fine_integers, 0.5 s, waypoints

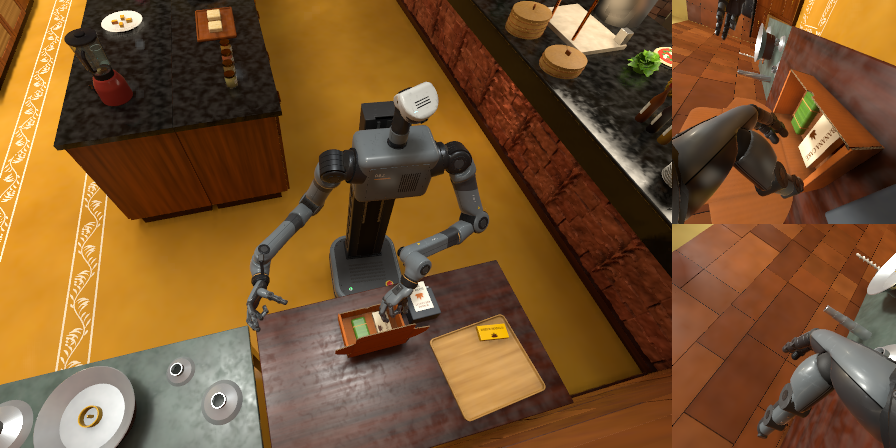R 504 -491 270, 77 62 15, 62 -78 7, 96, tips 17 -13 122, 29 106 123, 6 107 125, -13 40 67. L 517 -43 125, 55 11 -83, -22 98 -1, 64, tips 17 -6 124, 27 -87 125, 6 -87 125, -13 -40 66. Base. Camera 882 -341 1419, -52 8 -85, 13 99 2
50440,-49050,26999,-16728,-6577,-19883,9600,1683,-1295,12185,2906,10596,12349,560,10700,12461,-1311,4042,6714,51697,-4297,12451,-2838,25325,678,6418,1655,-637,12368,2721,-8676,12463,560,-8735,12468,-1313,-4046,6650,0,0,0

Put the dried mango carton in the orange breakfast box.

50325,-48999,27040,-16739,-6581,-19886,9600,1682,-1266,12195,2905,10594,12350,560,10697,12462,-1294,4043,6703,50726,14683,12140,-10613,24505,2001,6457,1649,-655,12369,2726,-8682,12513,560,-8750,12466,-1317,-4044,6642,0,1,3
